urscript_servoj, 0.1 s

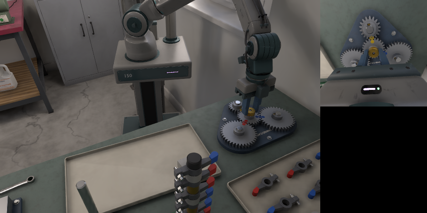R joints -74 57 -57 90 53 62 166, 500 364 60, 1 1 -100, -30 95 1, 30. Torso joints 486. Camera 1106 61 584, -78 0 -62, 5 100 -6
servoj([-1.2996, 1.0004, -0.9931, 1.5753, 0.9319, 1.0805, 2.8948])
rq_move(185)
set_torso([0.486])

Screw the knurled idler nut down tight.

servoj([-1.2991, 1.0014, -0.9943, 1.5751, 0.9329, 1.0811, 2.9020])
rq_move(116)
